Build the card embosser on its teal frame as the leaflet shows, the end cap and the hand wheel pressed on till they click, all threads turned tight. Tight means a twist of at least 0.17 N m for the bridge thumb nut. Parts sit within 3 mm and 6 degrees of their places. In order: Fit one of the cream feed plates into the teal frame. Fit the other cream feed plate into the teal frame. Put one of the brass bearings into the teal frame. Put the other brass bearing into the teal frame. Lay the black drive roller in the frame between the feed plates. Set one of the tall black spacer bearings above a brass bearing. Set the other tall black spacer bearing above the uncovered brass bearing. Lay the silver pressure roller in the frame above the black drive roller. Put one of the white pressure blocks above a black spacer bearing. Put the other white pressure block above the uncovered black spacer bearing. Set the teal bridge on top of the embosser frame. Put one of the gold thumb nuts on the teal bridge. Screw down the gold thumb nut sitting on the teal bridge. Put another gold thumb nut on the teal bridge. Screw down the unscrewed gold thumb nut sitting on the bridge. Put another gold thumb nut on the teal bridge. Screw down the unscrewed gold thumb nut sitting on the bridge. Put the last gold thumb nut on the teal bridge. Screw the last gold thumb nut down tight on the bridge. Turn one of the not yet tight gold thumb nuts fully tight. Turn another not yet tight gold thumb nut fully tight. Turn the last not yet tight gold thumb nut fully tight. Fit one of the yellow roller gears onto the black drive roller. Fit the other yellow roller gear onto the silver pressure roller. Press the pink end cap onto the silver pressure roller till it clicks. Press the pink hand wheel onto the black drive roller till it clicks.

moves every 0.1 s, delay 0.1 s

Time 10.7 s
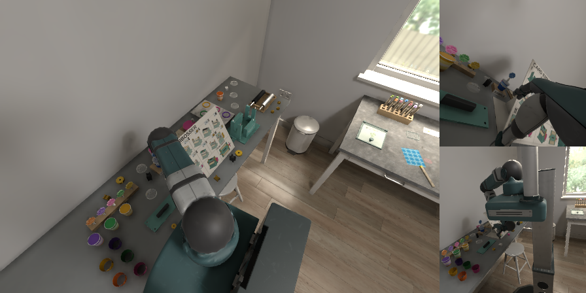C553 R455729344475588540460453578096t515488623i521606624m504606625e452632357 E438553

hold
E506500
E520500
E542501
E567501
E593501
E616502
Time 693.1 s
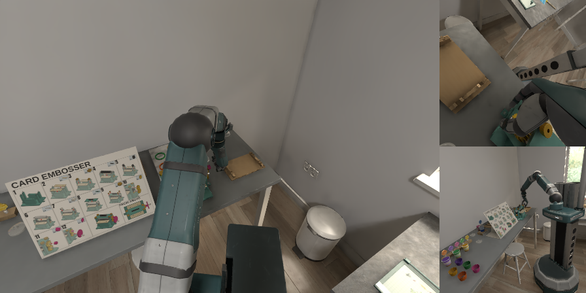C540 R496666420467585541540552424019t515523625i515572626m506543577e485565341 E416540

Rt500468498i504528498m499551543
Rt500477497i504519497m500551526
Rm499532509
Ri502503499m500518501
hold
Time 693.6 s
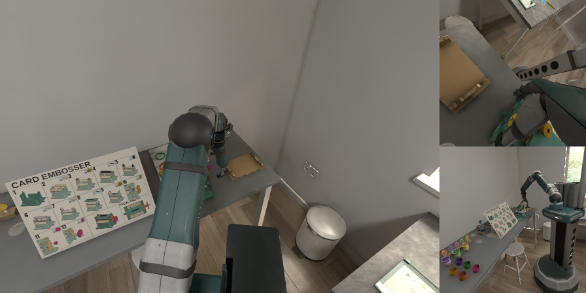C540 R495666420467585541540552424096t515489623i520605624m504599626e485565341 E416540

Rt500499500m500505499
E503500
E515502
E536505
E562509
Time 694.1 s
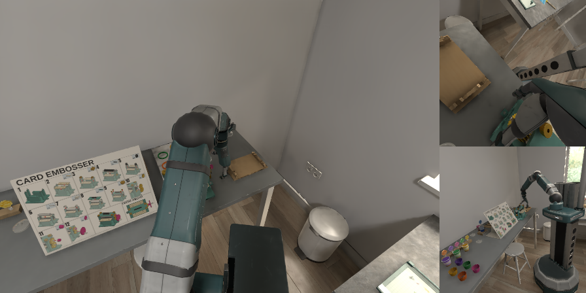C540 R501666420468585542538552423096t515488623i521603625m504606625e488565341 E417540

E590512
E615516
E637519
E655521
E668523
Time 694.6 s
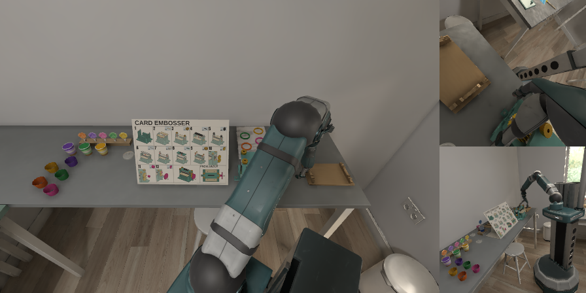C544 R599664393494585552493552415096t515488623i521603625m504606625e548563332 E448544

E677524
E680525
E679525
E672524
E659522
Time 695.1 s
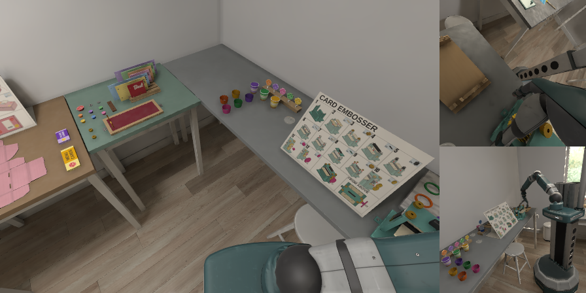C552 R690662247539585535427552455096t515488623i521603625m504606625e610561253 E502552

E643520
E622517
E598514
E571510
E542506
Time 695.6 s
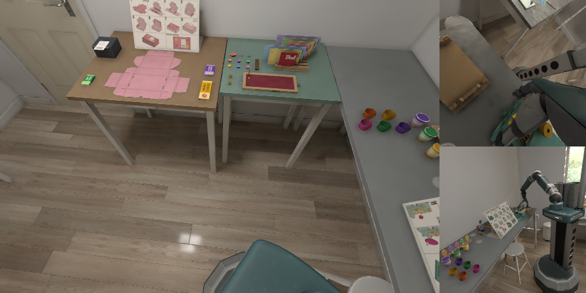C557 R652660119552585501416552515096t515488623i521603625m504606625e596559176 E544557

hold
hold
hold
hold
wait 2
R500486500
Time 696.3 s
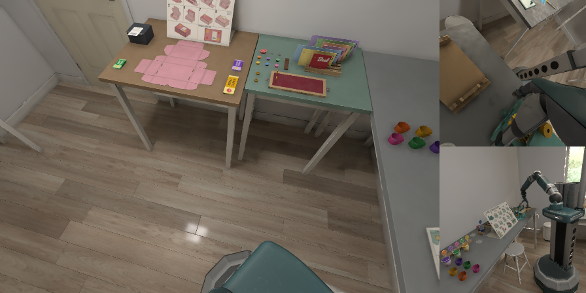C558 R643660108552585497417552521096t515488623i521603625m504606625e592559169 E548558

R500470500
R500455501
R500449502500499500500
R503447507500497500500
R507450514499494499500
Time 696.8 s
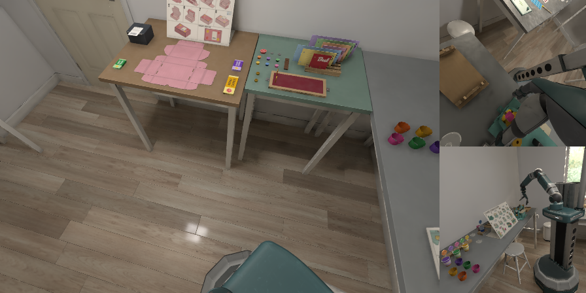C558 R643643109553585497417552521096t515488623i521603625m504606625e589553174 E548558

R512461527498488498500
R516473538498484497500
R518485546497481496500
R518494549497479496500
R515499551497478496500
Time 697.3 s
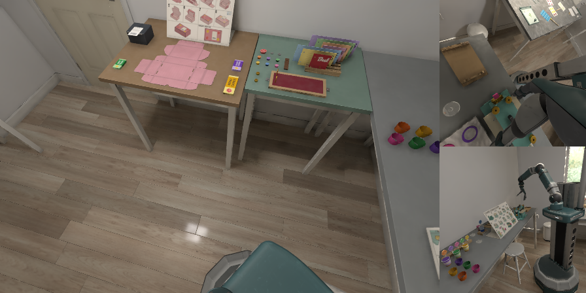C558 R650625125556582506417556500096t515488623i521603625m504606625e585542187 E548558

R513500552497477496500
R510500552496477495500
R508500553496477495500
R506500553496477496500
R504500554497477496500
